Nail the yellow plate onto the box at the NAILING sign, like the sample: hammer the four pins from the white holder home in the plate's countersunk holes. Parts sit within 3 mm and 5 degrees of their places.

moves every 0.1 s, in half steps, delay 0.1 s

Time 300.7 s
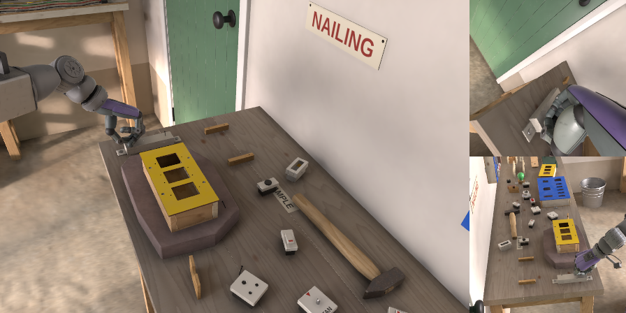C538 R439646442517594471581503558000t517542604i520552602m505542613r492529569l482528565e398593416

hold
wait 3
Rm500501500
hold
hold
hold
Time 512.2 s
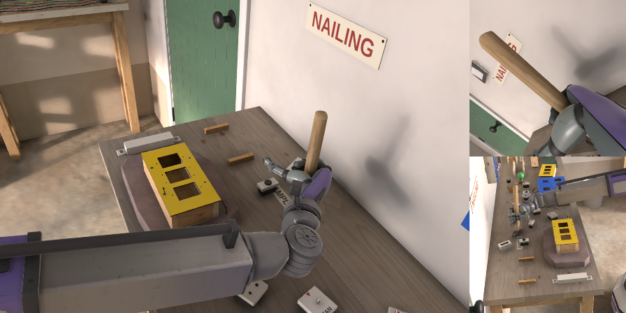C538 R534620400460500592592499540032t516488622i519536583m506535585r491533581l472552585e505619335

Ri500496493m500496493r500496492l499496497
Rm500496494r501496494l499496497
Rr501497493l499496497
Rr501497493l498496497
Rr501498492l498496498
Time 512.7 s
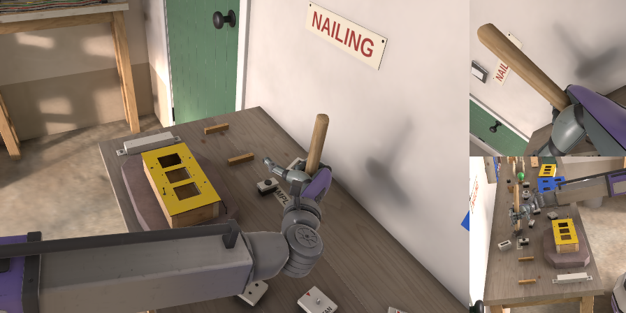C538 R534620400460500592592499540027t515488622i519531574m506529575r492527571l473551582e505619335

Rr501498492l498496498
Rr500498492l498496499
Rl498496499
Rr499500496l498496499
Rt501506501r499501499l498496499
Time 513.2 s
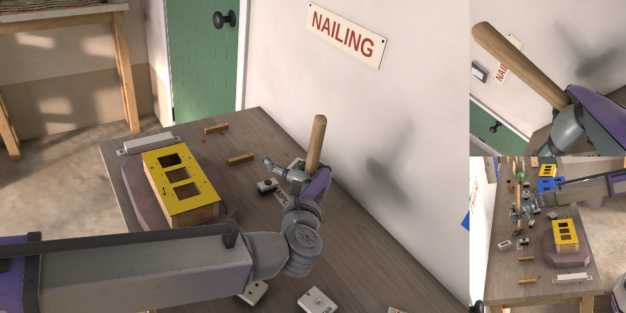C538 R534620400460500592592499540027t515488622i519531574m506529574r492525565l473551581e505619335

Rt503506501r499502502l498497499
Rr499503503l498497499
Rr500503504l498497499
Rt497502500l498497499
Rt494501499r502500500l498497499
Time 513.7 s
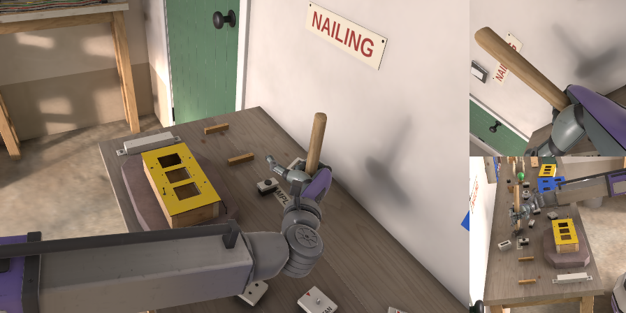C538 R534620400460500592592499540021t518494623i519531574m506529574r491528571l473551581e505619335

Rt529525501i502506504m500508507r498506506l499493497
Rt554554488l500486491
Rt553580468l498486491
Rt519581456i500501501m500501502r499501502l496499500
R498496496t496555466i500501500m500501500r500501501l497500500
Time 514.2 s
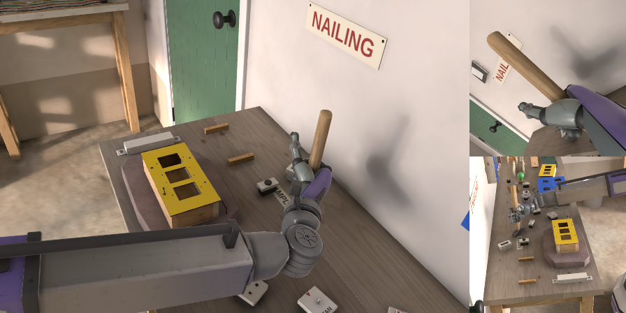C538 R534620400460500592592499540000t575555606i521537578m506536581r489534577l475538574e505619335

Rl497500499
Ri500500499m500500498r500500499l497499499
Ri500500498r500500499
Rm500500499
Rm500500498r500500498
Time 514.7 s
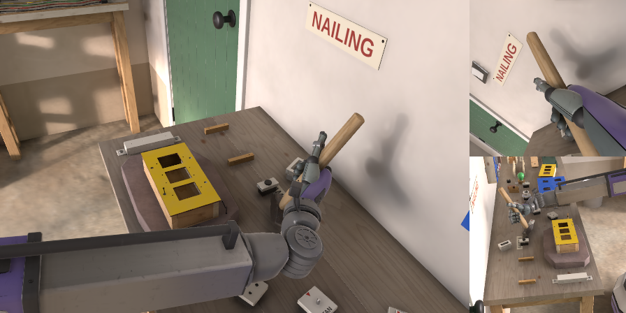C538 R534620400460500592592499540000t577584583i521538577m506536580r489535579l473540576e505619335

Ri500500498r500500498
Rm500500498
Ri500499496m500499495r500499496l500499498
Ri500499496
Ri500499496
Ri500499496m500499495l500499498
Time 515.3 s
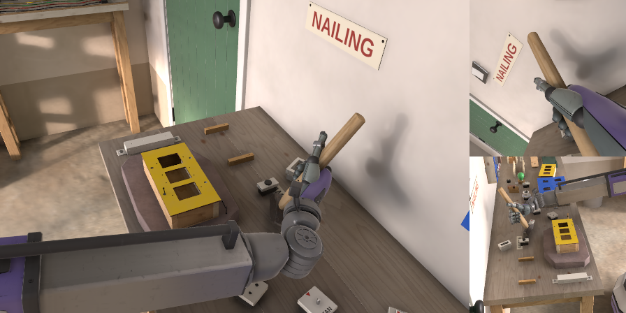C538 R534620400460500592592499540000t577584583i521537573m506536576r489535579l473539575e505619335

Rr500499496
Ri500500496
Ri500500496l500499498
hold
Rm500499495r500499496
Ri500500496
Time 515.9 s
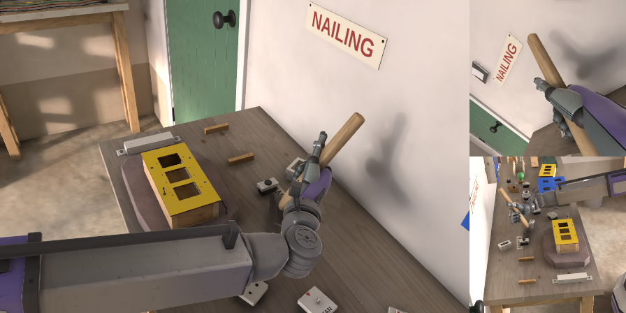C538 R534620400460500592592499540000t577584583i521535571m506535575r489534578l473539574e505619335

Rl500499498
hold
hold
Ri501500496r500499496
Rl500499498
hold
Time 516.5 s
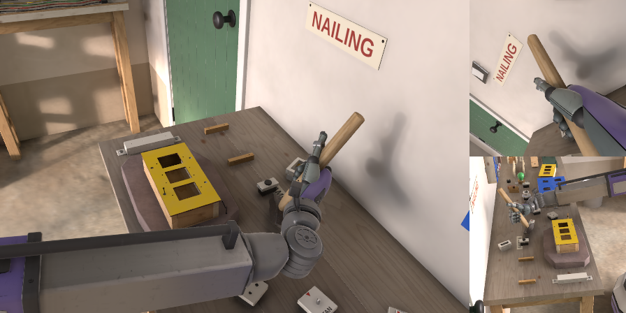C538 R534620400460500592592499540000t577584583i522535570m506534574r489533577l473538573e505619335

Ri500500496m500500495
hold
R500486500
R501474498i500500496
R503458499
R501446498
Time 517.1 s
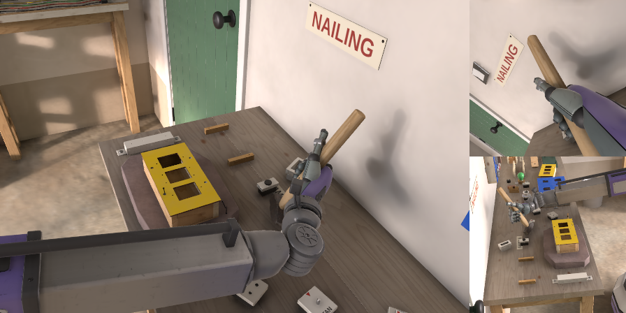C538 R534618400460500592592499540000t577584583i522534569m505534574r489533576l473538572e505617335

R497438498i500500496r500499496
R489436495497500501500
R479438488
R470440483l500499498
R464442481m500500495
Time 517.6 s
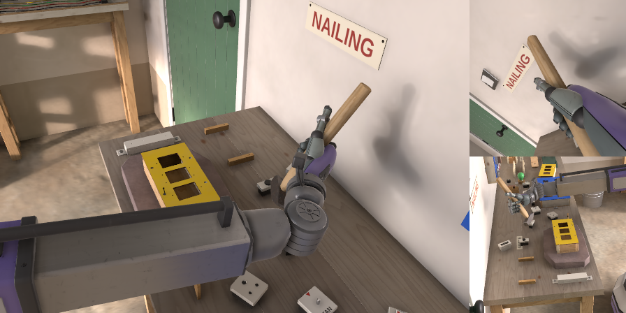C538 R532604400460500592592499540000t577584583i522534569m505534574r489533576l473538572e503605334

R464444481i500500496
R469454485
R479468488
R487482494
hold
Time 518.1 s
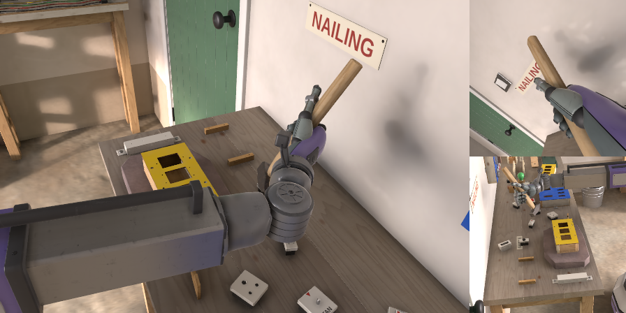C538 R525593396460500592592499540000t577584583i522534569m505534574r489532576l473537571e496595331

hold
R499496497
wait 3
R498492499
R498482499e499484502
R498466499e499468502
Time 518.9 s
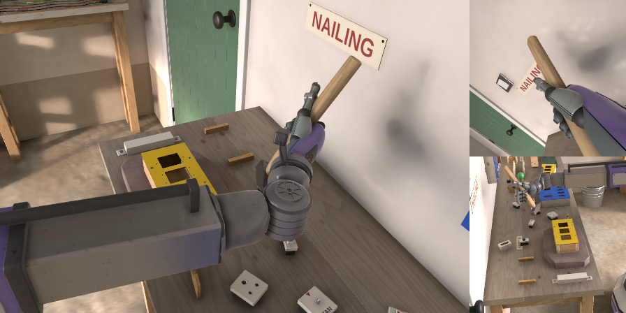C538 R525592396460500592592499540000t577584583i522534569m505534574r489532576l473537571e495595331

R499454497e500456500
R499454497e500456500
R499466497e500468500
R498480499e497480501
R497474498e497474501
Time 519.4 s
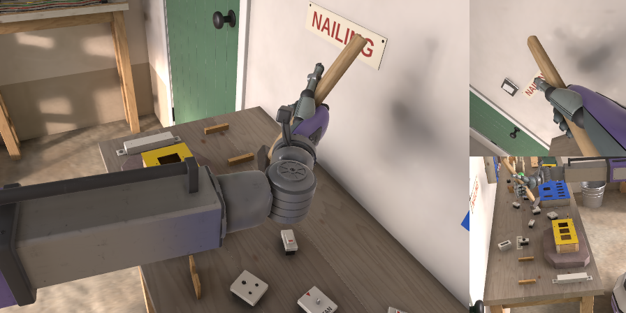C538 R525583396460500592592499540000t577584583i522534569m505534574r489532576l473537571e495586331

R497470498e497470501
R498468496e500468500
R499470497e500470500
R499470497e500470500
R498468499e499468502
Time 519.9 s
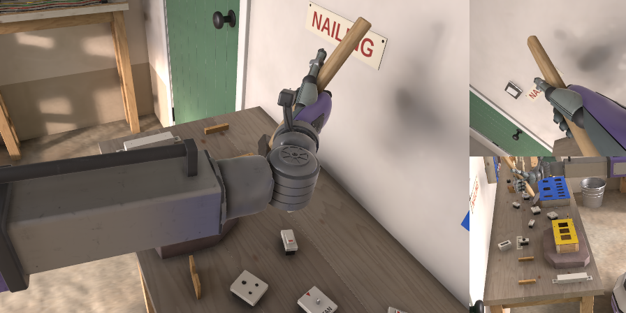C538 R525577396460500592592499540000t577584583i522534569m505534574r489532576l473537571e495580330

R498464499e499464502
R498460499e499462502
R499472497e500472500
R499474497e500474500
R499476497e500476500
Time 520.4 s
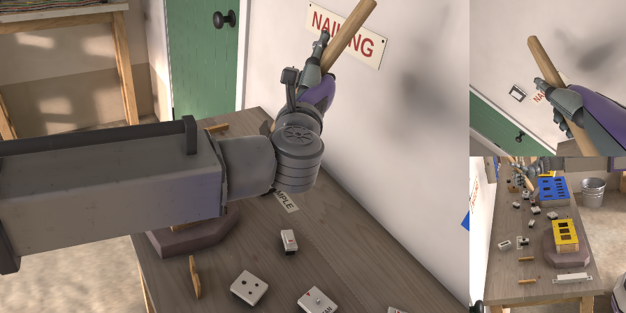C538 R525570396460500592592499540000t577584583i522534569m505534574r489532576l473537571e495573331

R497484498e497484501
Re497492501
hold
Re500496500
hold
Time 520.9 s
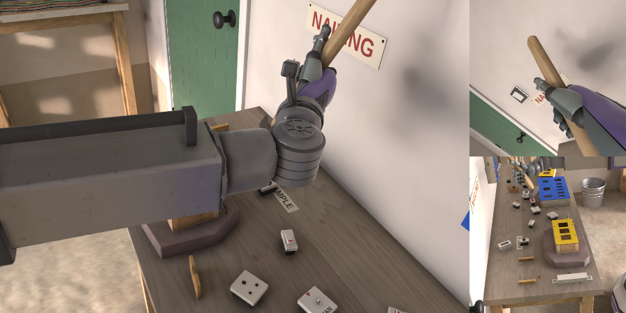C538 R524567396460500592592499540000t577584583i522534569m505534574r489532576l473537571e495570331

hold
R489498498495496497500
R478500500491490492500
R463502502487484487500
R450506503482478483500
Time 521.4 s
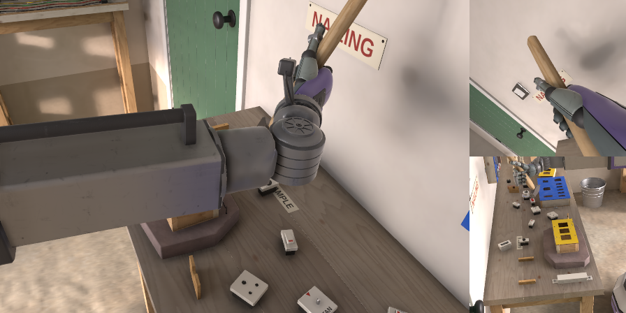C538 R522568396456504590590497544000t577584583i522534569m505534574r489532576l473537571e495569330

R442506505480474480500
R439506505478472479500m500500495
R442506505478472479500
R440508504478472479500
R440508504478472479500
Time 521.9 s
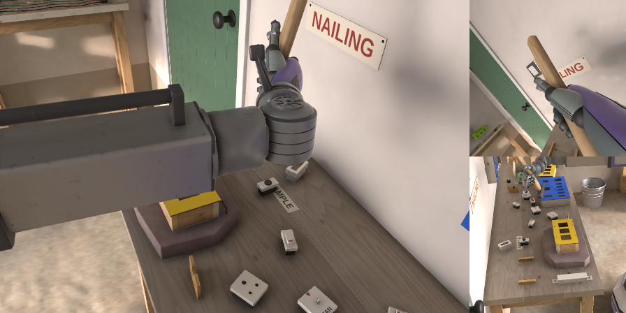C538 R507571397441527576577492563000t577584583i522534569m505534574r489532576l473537571e493564332

R439508505477472477500
R438506507477472477500
R438506507479472477500
R441506506479472477500
R439506505479472477500
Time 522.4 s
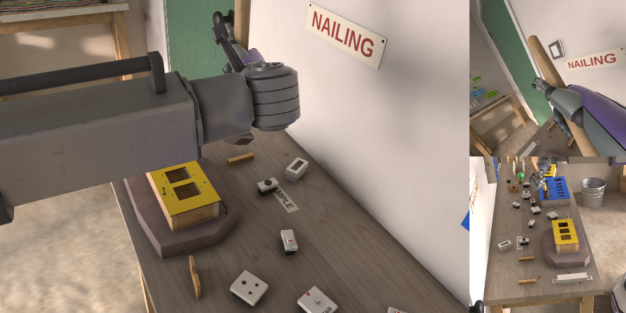C538 R492575399433550555559491580000t577584583i522534569m505534574r489532576l473537571e488558337

R440506504478474479500
R440510504478474479500
R442512500478472479500
R443514499479472477500
R445516493479474477500
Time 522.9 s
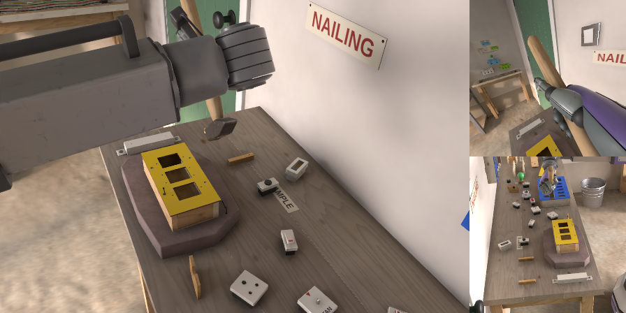C538 R477579399434569529538497593000t577584583i522534569m506534574r489532576l473537571e481551346

R446518491479474477500
R448520488478472476500
R451524484479472477500
R451526480479474477500
R452530478479474477500
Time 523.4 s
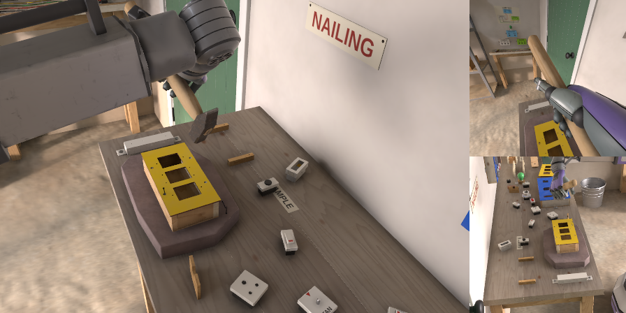C538 R465586396445583502516508598000t577584583i522534569m506534574r489532576l473537571e471547353

R453530476478474476500
R453532476479472477500
R454532475479472477500
R454532475479474477500
R454532475479474477500
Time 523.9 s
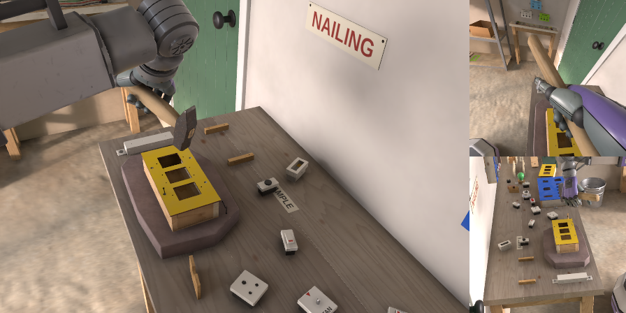C538 R454596390463590477497523597000t577584583i522534569m506534574r489532576l473537571e458548358

R453534474479474477500
R453534474479474477500
R454536475479474477500
R463544480484478480500
R476552486490484486500
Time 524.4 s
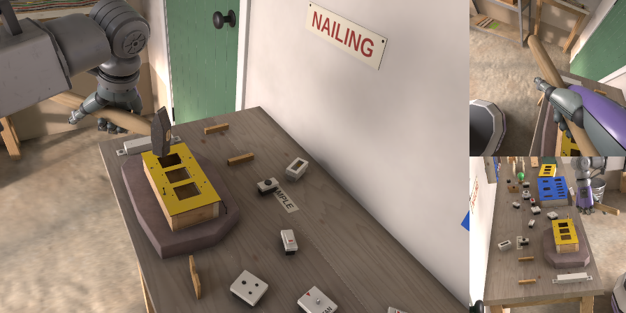C538 R443606383487589456481542589000t577584583i522534569m506534574r489532576l473537571e442552363

R487548491
R496536495498498496500
R499520497
hold
hold
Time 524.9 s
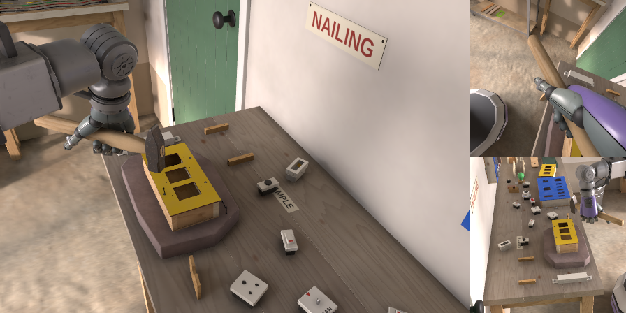C538 R441616382493587452479546586000t577584583i522534569m506534574r489532576l473537571e437560364

hold
hold
R498496499502500497500
hold
R499496497
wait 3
R501508498502500497500
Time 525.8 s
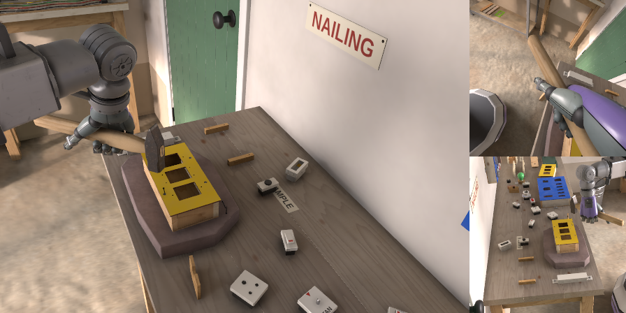C538 R441616382494588452479545587000t577584583i522534569m506534574r489532576l473537571e436560364

R504520498505498496500
R507536497507498497500
R507542497507498497500
R507542497507498497500
R506530499
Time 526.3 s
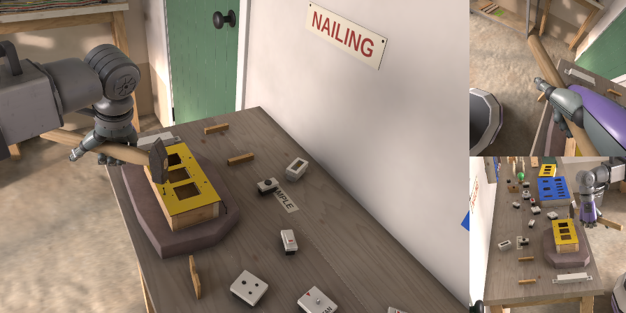C538 R442624382495590456478542588000t577584583i522534569m506534574r489532576l473537571e437566362

R504514498
R501502498
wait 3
R499496497
R499498497
R499500497
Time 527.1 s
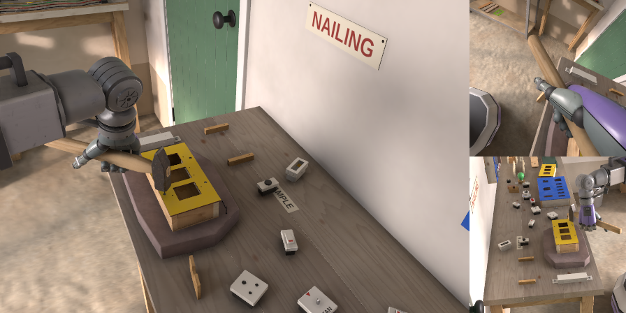C538 R443627382495590457478541588000t577584583i522534569m506534574r489532576l473537571e437570362

hold
R499500497
R499500497
R499500497
R501500498
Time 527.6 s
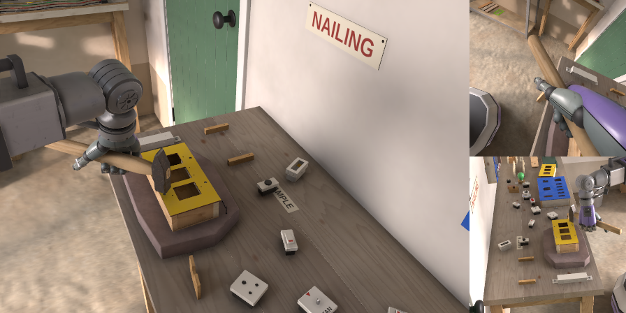C538 R443628382495590457478541588000t577584583i522534569m506534574r489532576l473537571e437571362

hold
R499500497
R499496497
hold
hold
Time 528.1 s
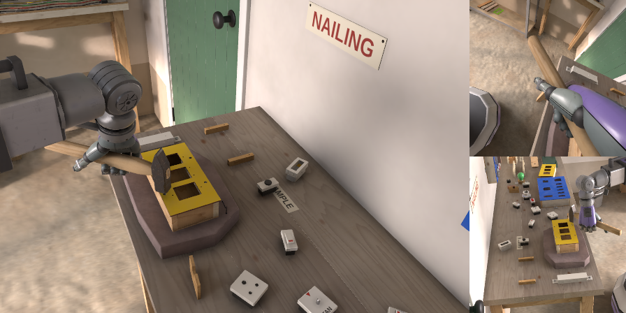C538 R443629382496590457478541588000t577584583i522534569m506534574r489532576l473537571e437571362

hold
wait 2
R499486497
R499472497
R499450497l500499498
R498438499
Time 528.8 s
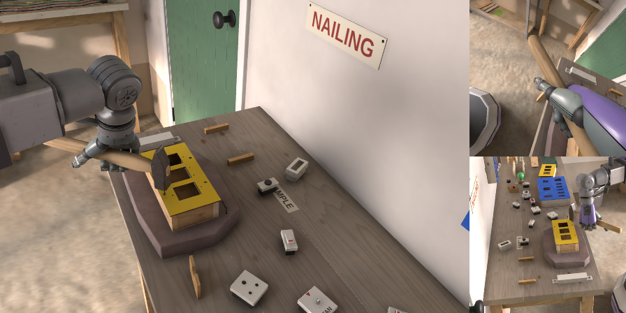C538 R443626382495590457478541588000t577584583i522534569m506534574r489532576l473537571e437569361

R498442499
R499458497
R499476497
R501498498
R501552498
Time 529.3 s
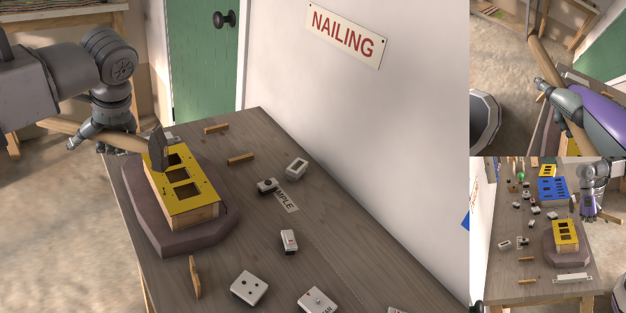C538 R443616382495590457478541589000t577584583i522534569m506534574r489532576l473537571e437560361

R501598498
R499582497
R499526497
R499446497i500500496m500500495r500499496l500499498
R499398497
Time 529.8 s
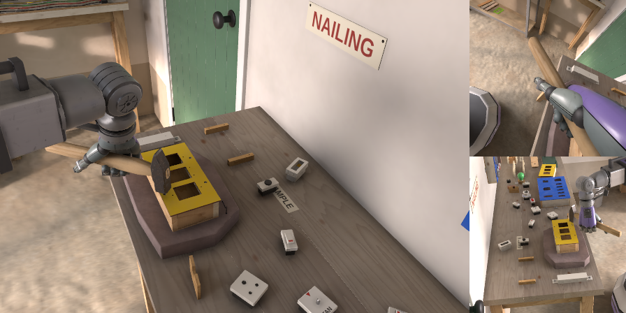C538 R443629382496590457478542588000t577585583i522534568m506533574r489532576l473536570e437572362

R499410497
R499466497
R501546498
R500594500
R499580497
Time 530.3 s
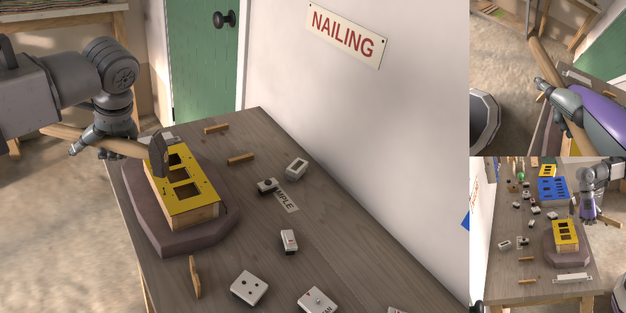C538 R443622382495590457478541588000t577585582i522534568m506533574r489532576l473536570e437563361

R499524497
R499446497
R499400497i500500496l500499498
R499414497r500499495
R499466497501500498500
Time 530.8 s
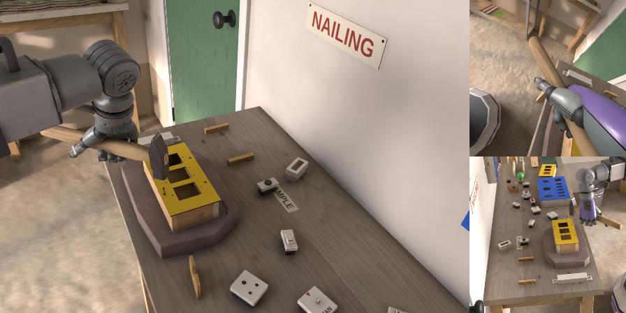C538 R443618382495590457478541589000t577585582i522534568m506533574r489532576l473536569e437564361

R500546500
R501594498
R499580497
R499526497
R499446497
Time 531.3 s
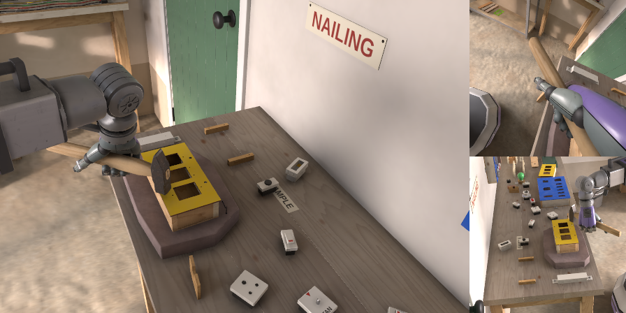C538 R443630382495590457478541589000t577585582i522533568m506533573r490532575l473535569e437572361

R499398497
R499410497m499500494
R498458499
hold
hold
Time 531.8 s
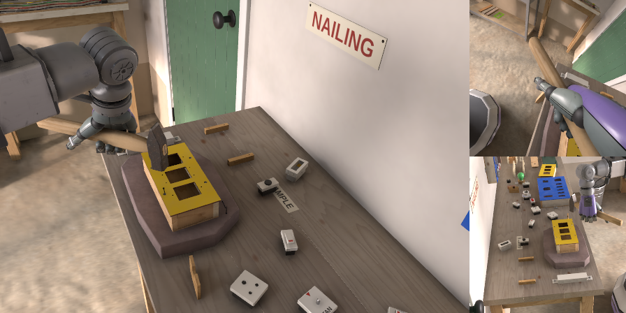C538 R443616382495590458478540589000t577585582i522533568m505533573r490532575l473536569e437560361

R499496497
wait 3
R499492497500500500500
R498486499501500503500
R498484499502500504500
R498484499502500504500
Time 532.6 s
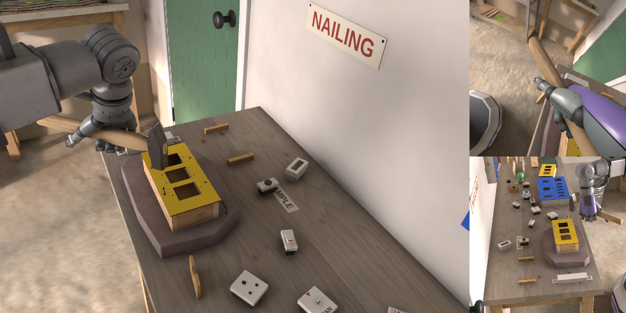C538 R443615382493590458477540589000t577585582i522533568m505533573r490532575l473536569e438560361

R499490497
R499506497
R499566497
R499620497
R499602497
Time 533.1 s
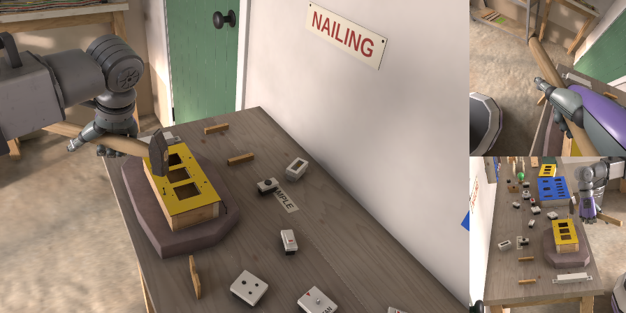C538 R442622382492590458476539589000t577585582i522533568m505533573r490532575l473535569e439563361

R501530498
R499432497i500500496m500500495r500499496l500500498
R499376497
R498390499
R498460499l500500498
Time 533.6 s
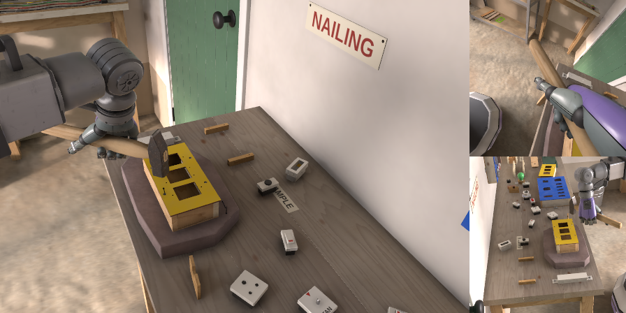C538 R443616382492591459477539589000t577585582i522533568m505532573r490531574l473535567e439564361

R499558497
R501618498
R499602497
R501532498
R499434497
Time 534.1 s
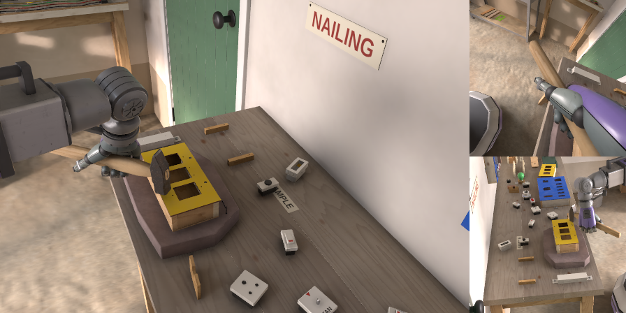C538 R442631382492590458476539589000t577585582i522533567m505532572r490531573l473535566e439573361

R499376497i500500496m500500494r499500496l500500498
R499392497
R499460497
R499560497r500499495
R501620498
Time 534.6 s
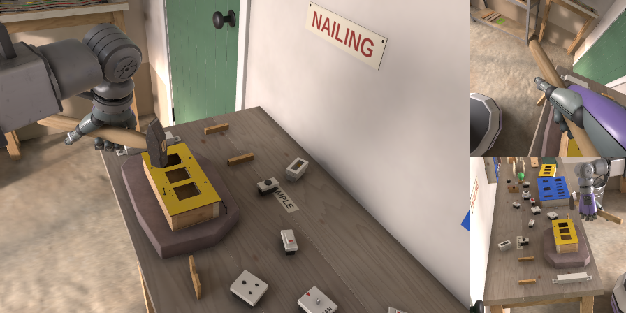C538 R442615382492591459476539589000t577585582i522533567m506532572r489531573l473535566e438559361

R501600498
R501530498
R498432499
R498374496l500500498
R499390497
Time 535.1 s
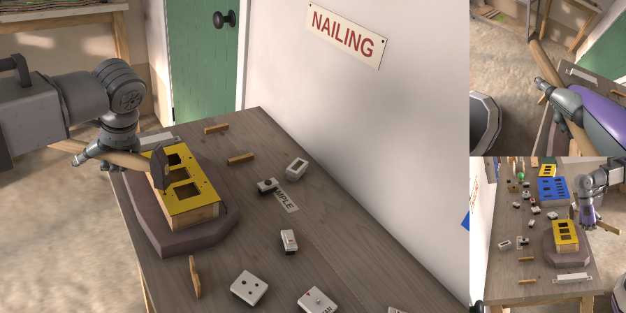C538 R442623382492591458476539589000t577585582i522533567m506532572r489531573l473535566e439570361

R499448497
R498490499500500500500
hold
R499496497
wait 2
R498496499502500501500
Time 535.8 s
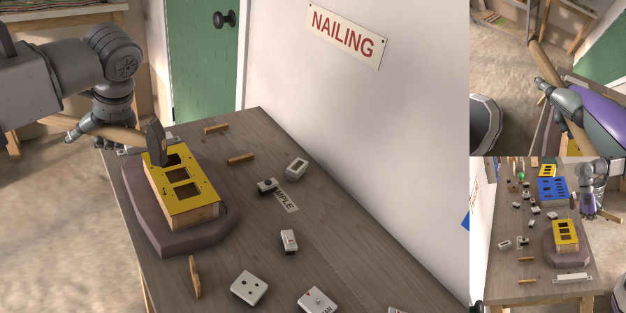C538 R442613382491591459476538589000t577585582i522533567m506532572r489531573l473535566e439559361

R498496499502500504500
R497496498503500507500
R497496498503500507500
R498498499502500504500
R498508499
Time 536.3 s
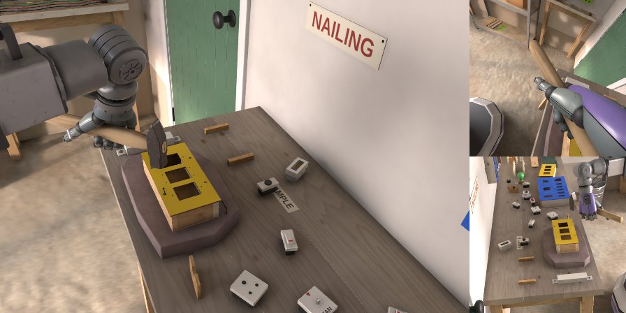C538 R442613382487591460474536590000t577585582i522533567m506532572r489531573l473535566e441559360

R499566497
R501620498
R501602498
R501530498
R498434496i500500496m500500495r500500496l500500498
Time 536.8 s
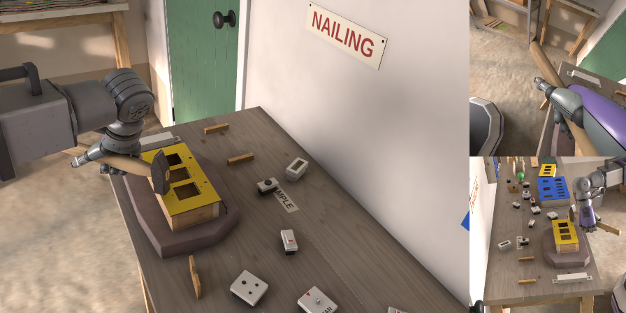C538 R442631383486591460474535590000t577585582i522533567m506531571r489530571l473535565e441574361

R499376494
R499390497
R499462497r500499495l500500498
R500556500m499500494
R501618498
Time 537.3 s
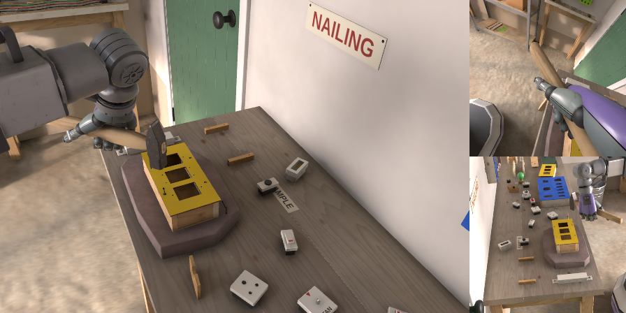C538 R441614382486591461474535590000t577585582i522533567m506531572r489531572l473534565e441561360

R501600498l500500498
R499532497
R499434497
R499376497r500500496l500500498
R499392497
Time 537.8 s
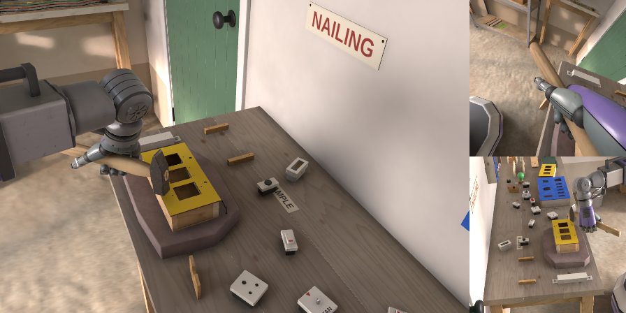C538 R441627382486591460474535590000t577585582i522533567m505531572r489530572l473534564e441571360

R499458497
R499558497l500500498
R501618498
R499600497
R501530498
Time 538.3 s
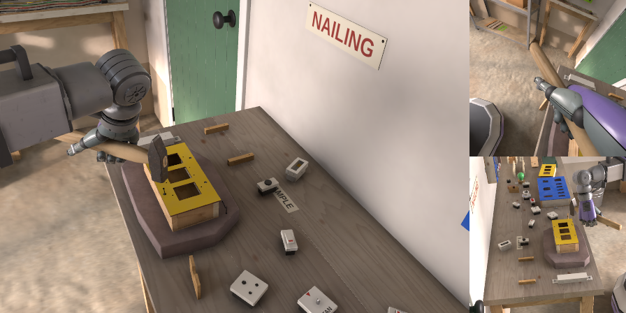C538 R441626382486591460474535590000t577585582i522533567m505531572r489530572l473533563e441570361

R499434497l500500498
R499378497
R499394497
R499448497
hold
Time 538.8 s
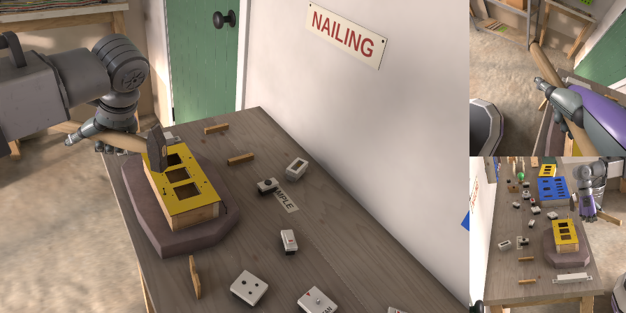C538 R441614382486591461474535590000t577585582i522533567m505531572r489530571l473533563e441561360

hold
hold
hold
hold
R500484500504498498500
R501474503507496497500
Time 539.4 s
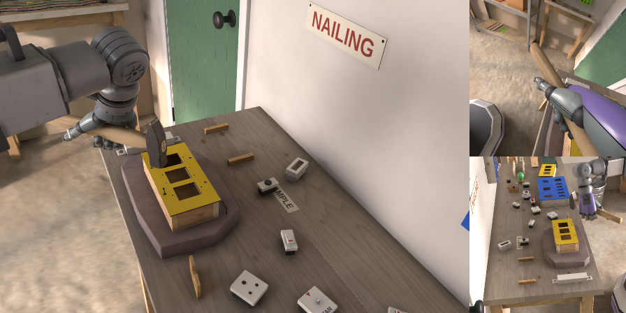C538 R441613382486591461474535590000t577585582i522533567m505531572r489530572l473533563e441560360

R501476503505496496500
hold
hold
hold
hold
R499602494
